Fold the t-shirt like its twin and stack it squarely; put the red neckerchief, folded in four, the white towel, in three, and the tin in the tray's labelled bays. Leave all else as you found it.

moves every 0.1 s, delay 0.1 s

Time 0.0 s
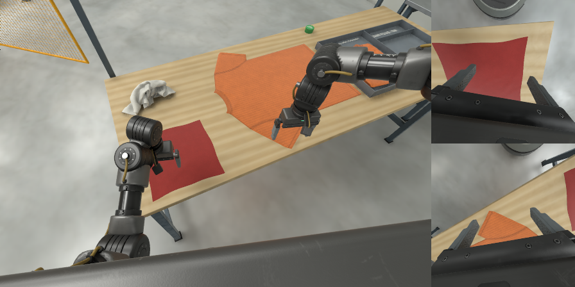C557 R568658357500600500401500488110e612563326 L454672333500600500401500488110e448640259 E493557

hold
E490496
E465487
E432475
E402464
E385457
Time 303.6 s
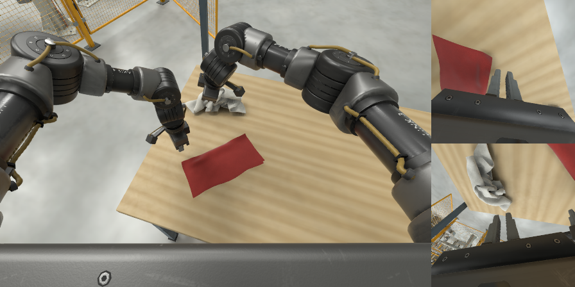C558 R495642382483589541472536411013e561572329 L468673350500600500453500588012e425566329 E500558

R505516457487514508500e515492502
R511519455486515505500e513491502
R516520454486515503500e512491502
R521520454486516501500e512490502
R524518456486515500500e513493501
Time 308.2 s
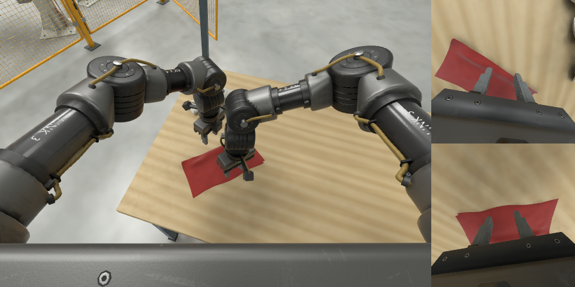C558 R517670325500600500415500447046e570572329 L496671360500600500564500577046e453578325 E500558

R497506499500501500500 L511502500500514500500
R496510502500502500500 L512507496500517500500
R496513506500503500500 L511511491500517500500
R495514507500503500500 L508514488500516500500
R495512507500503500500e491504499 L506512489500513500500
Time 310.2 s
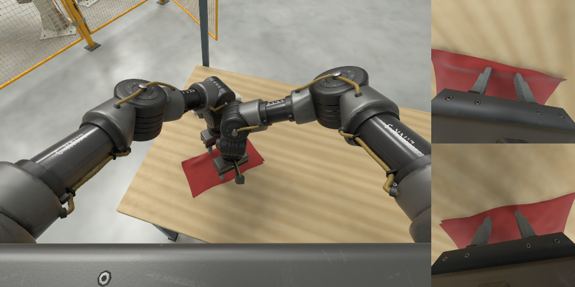C558 R514685328500600500412500453050e565582326 L503685355500600500588500547049e463586320 E500558

R500505500 L500505500
hold
R500500500
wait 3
R500502500 L499502500
R500504500 L500504500
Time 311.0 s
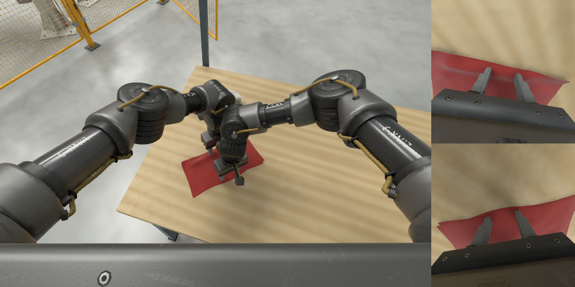C558 R514686328500600500412500453050e565583325 L503686355500600500588500547049e464587319 E500558

R500504500 L500504499
R500504500 L500504499
R500504500 L500504500
R500504500 L500504500
R500505500 L500505500
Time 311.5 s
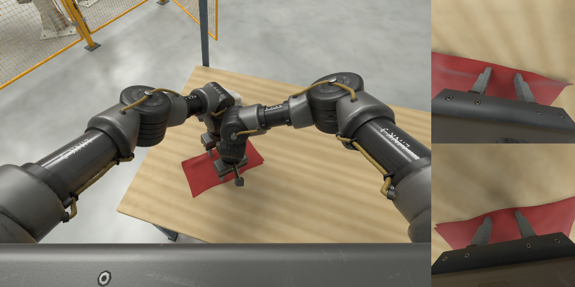C558 R514688329500600500412500453050e565585325 L503688355500600500588500547049e465588319 E500558

hold
R500504500
hold
hold
L500504500
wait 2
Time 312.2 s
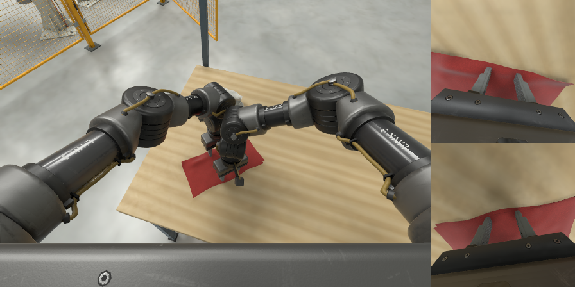C558 R514688329500600501412500453050e565585326 L503688355500600501588500547049e465588319 E500558

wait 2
R500505500500500500491 L500504500500500499492
R500504500
L500505500
R501504500499500500503
R501505500499501500497 L501504500500500500495
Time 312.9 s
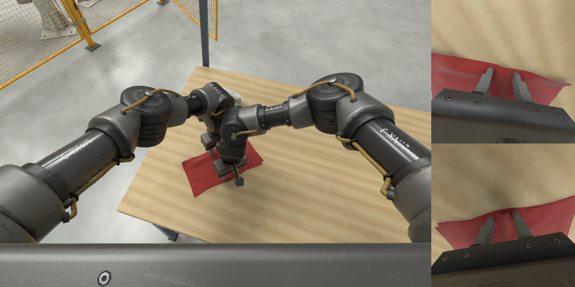C558 R514688329500600500412500453041e565585326 L503688355500600501588500547042e465588319 E500558

hold
R501504500500500500500 L500505500
hold
R501505500500500500492 L500505500500500499494
hold
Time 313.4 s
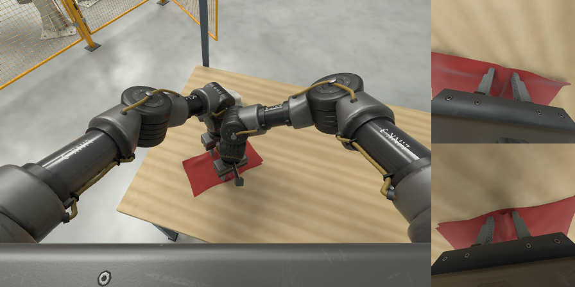C558 R514688329500600501412500453031e565585326 L503688355500600501588500547032e465588319 E500558

hold
R501504500
R501504500499500500495 L500504501499500500494
hold
R501505500500500500493 L500505500500500500494
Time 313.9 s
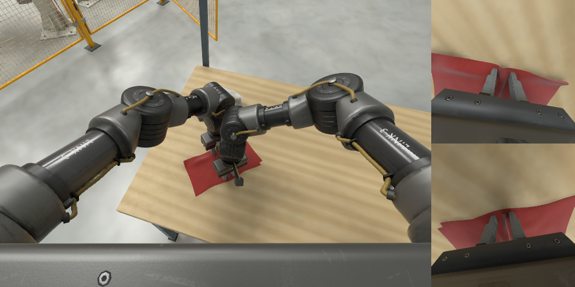C558 R514688329500600500412500453021e565585325 L503688355500600500588500547020e465588319 E500558

hold
hold
R501504500
R501505500499500500495 L500505500500500500495
hold
R501504500500500500493 L500504500500500500493
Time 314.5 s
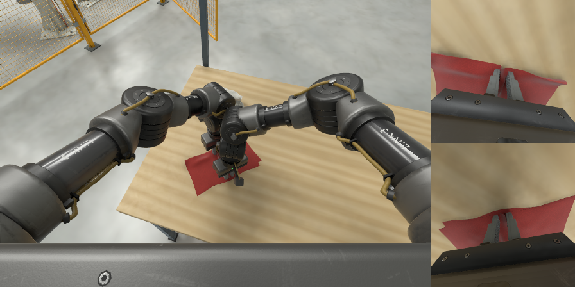C558 R514688329500600500412500453016e565585326 L503688355500600501588500547016e465588319 E500558

hold
R501505500500500500497 L499505500
hold
R501505500500500499504
hold
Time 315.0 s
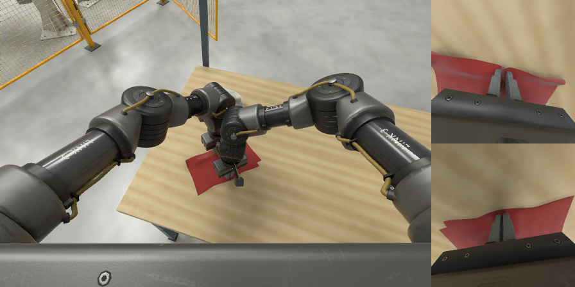C558 R514688329500600501412500453004e565585326 L503688355500600501588500547012e465588319 E500558

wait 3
R501504501
hold
R501505501
hold
L499504500
L499505500
hold
R501504500
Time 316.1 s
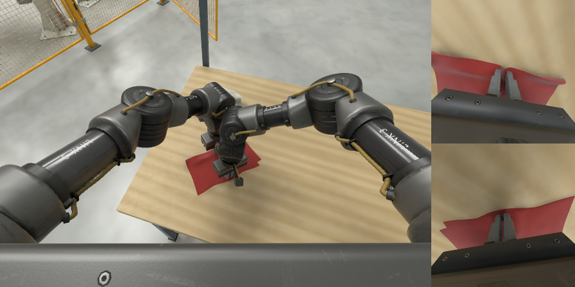C558 R514688329500600501412501453006e564585325 L503688355500600501588500547012e465588319 E500558

hold
R501505501
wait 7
R501504500
hold
R501505501
hold
hold
hold
hold
hold
hold
R501504500
hold
R501505501
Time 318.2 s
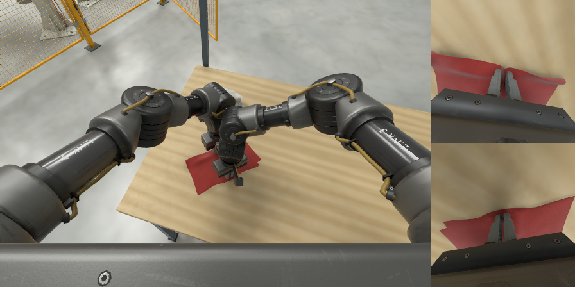C558 R514688329500600501412501453006e564585326 L503688355500600501588500547012e465588319 E500558

hold
L499504500
hold
L499505500
hold
hold
R501504500
hold
R501505501
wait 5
R501504500500500500495 L499505500499500500494
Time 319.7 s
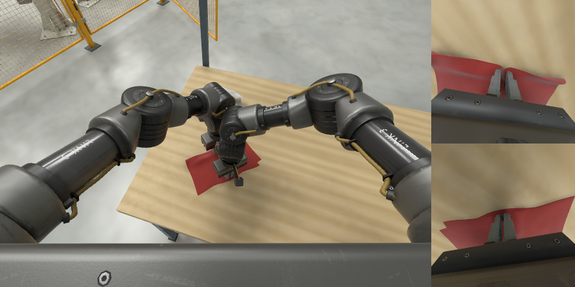C558 R514688329500600501412501453006e564585326 L503688355500600501588500547012e465588319 E500558

L499505500499500500494
R501505501 L499505500500500500494
L499505500500500500495
L499505500500500500495
hold
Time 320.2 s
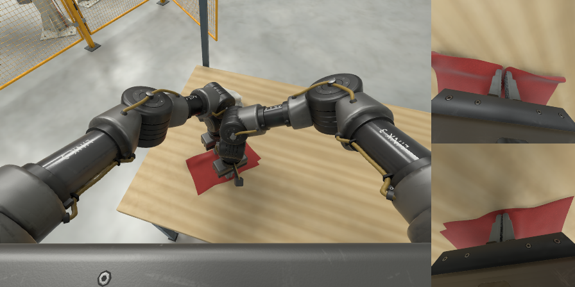C558 R514688329500600501412500453002e564585326 L503688355500600501588499547009e465588319 E500558

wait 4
R501503501 L499504500
R501501501 L499501500
R501498501 L499498501499500500500
R501494500499501500500 L499496501
R501490500 L499491500
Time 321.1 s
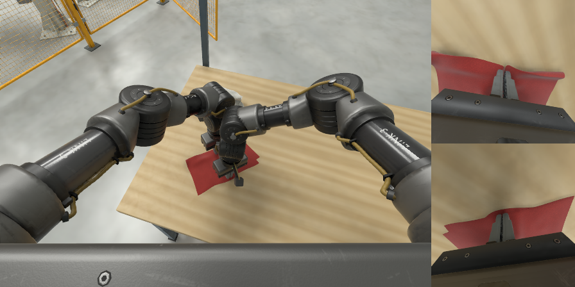C558 R514687328500600500412500453002e565584325 L503687355500600500588500547003e464587319 E500558

R500488499 L499488500
R500488499 L500487500
R500488499 L499488500
R500490500 L499490500
R500492500 L500491500
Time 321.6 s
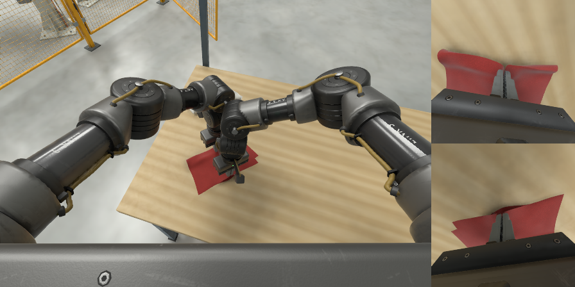C558 R514681329500600500411500453002e566581326 L503681355500600500588500547003e460583322 E500558

R500494499 L500494500
R500495499 L500495500
hold
hold
R500500500
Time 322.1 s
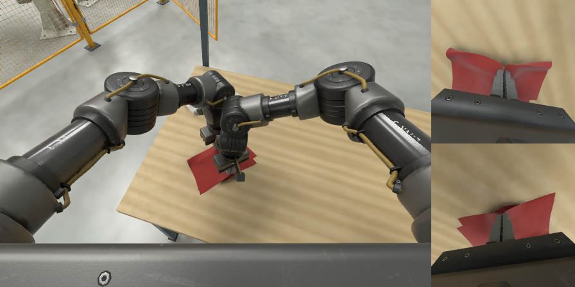C558 R514679329500600500411500454002e567579327 L503679355500600500588500547003e459582322 E500558

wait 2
R500501499500500500515
R500502499500500500531
R500503500
R500503500500500500535 L500500500499500500500
R500502500
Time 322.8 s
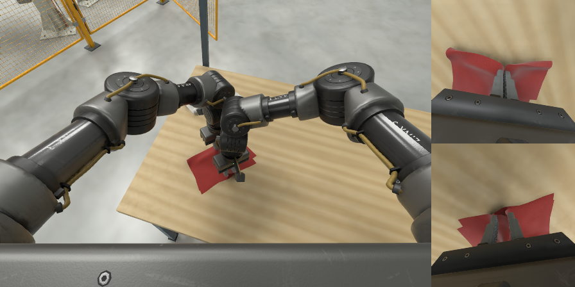C558 R514679328500600500411500453037e566580327 L503679355500600500588500547003e460582322 E500558

R500502500
hold
hold
hold
R500500502501500501506
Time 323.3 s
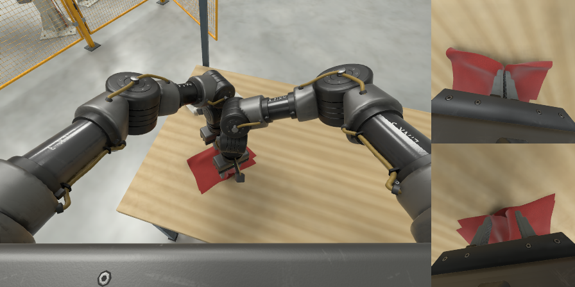C558 R514680328500600500411500453050e566580326 L503679355500600499588500547003e460582322 E500558

R500500504503500502519
R500500506506500503500
R500501507507500504522
R500502507508500505500
R501504507507500504500
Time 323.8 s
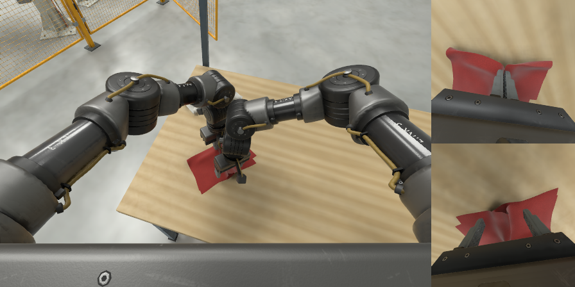C558 R514681332494599510411499453082e571581326 L503679355500600499588500547003e460582322 E500558

R500508504e505503499
R500511502502500501500
R499511500
R500510500
R500508499
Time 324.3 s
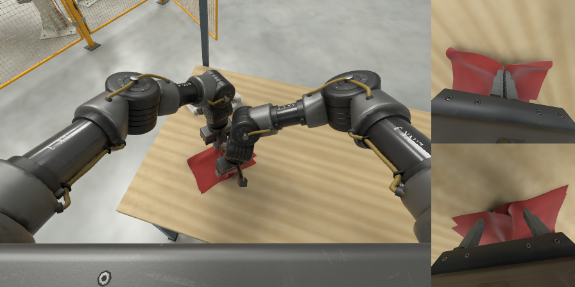C558 R514686333492599514411500453082e572584325 L503679355500600499588500547003e460582322 E500558

R500505500
hold
hold
R500500499
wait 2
R500501500500499500494
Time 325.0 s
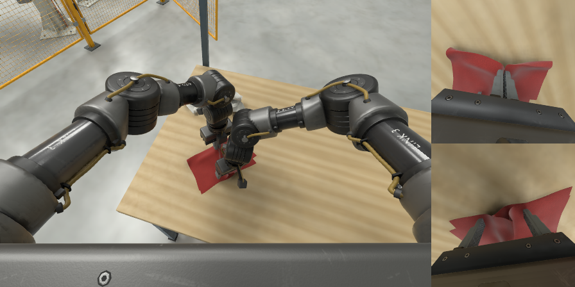C558 R514687333492599514412499453082e572585325 L503679355500600499588500547003e460582322 E500558

R500502500500499500488
hold
R500501499
R500500499500500499490
R500500500500500499490
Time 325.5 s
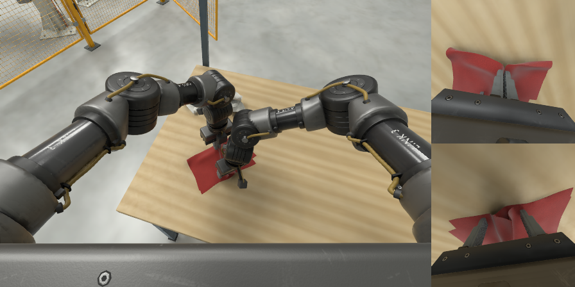C558 R514687333493599514412500453060e571586325 L503679355500600499588500547003e460582322 E500558

R500500500500500500504
hold
hold
hold
R500500500500500500490
R500500500500500500490
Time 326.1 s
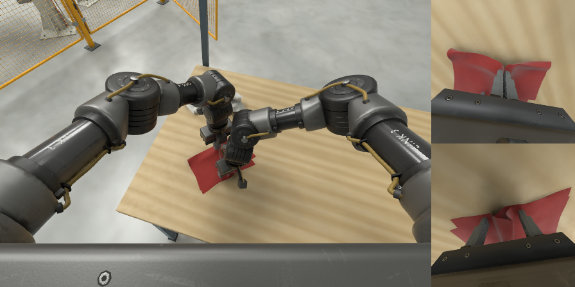C558 R514687333492599514412500453064e572586325 L503679355500600499588500547003e460582322 E500558

R500500500500500500490
hold
R500500500500500500504
hold
R500500500500500500497
hold
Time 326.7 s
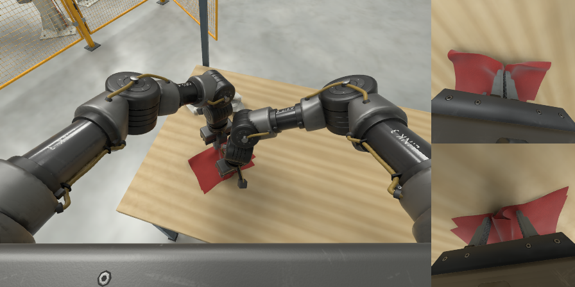C558 R514687333492599514412500453058e572586325 L503679355500600499588500547003e460582322 E500558

hold
hold
R500500500500500500490
hold
R500500500500500500504
hold
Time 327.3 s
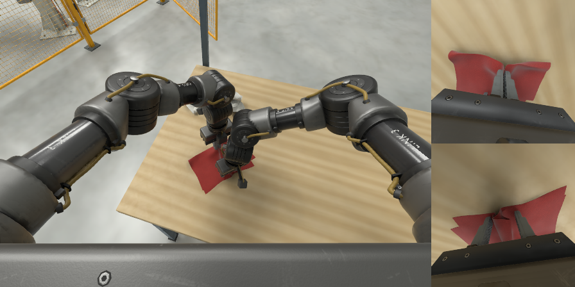C558 R514687333492599514412500453048e572586325 L503679355500600499588500547003e460582322 E500558

R500500499500500500497
hold
hold
hold
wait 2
R500500500500500500492
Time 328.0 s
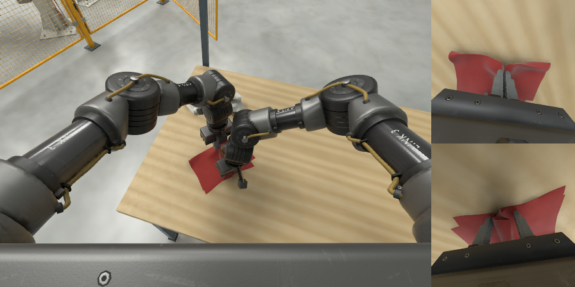C558 R514687332492599514412500453045e572586325 L503679355500600499588500547003e460582322 E500558

hold
R500500500500500500503
hold
R500500500500500500490
R500500500500500500490
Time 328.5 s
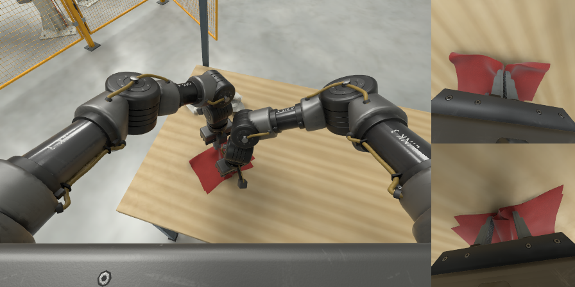C558 R514687333492599514412500453038e572586325 L503679355500600499588500547003e460582322 E500558

hold
R500500500500500500504
R500500500500500500497
hold
hold
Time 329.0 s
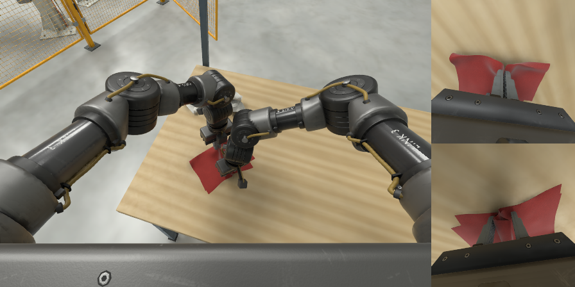C558 R514687333492599513412500453033e572586325 L503679355500600499588500547003e460582322 E500558

hold
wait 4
R500500500500501499490
R499500500500501499490
R499500500501501500490
R500500500501500500494
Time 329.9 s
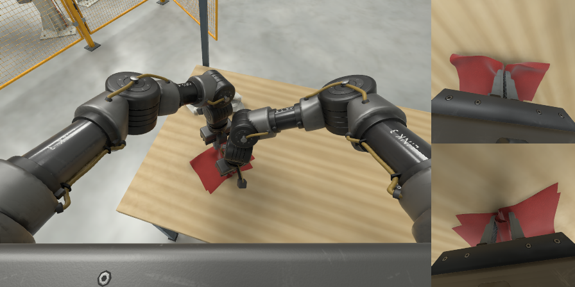C558 R514687333493599514411500454017e571586324 L503679355500600499588500547003e460582322 E500558

R500500500500500500500
R500500500
hold
R500500500500500500494
R500500500500500500494
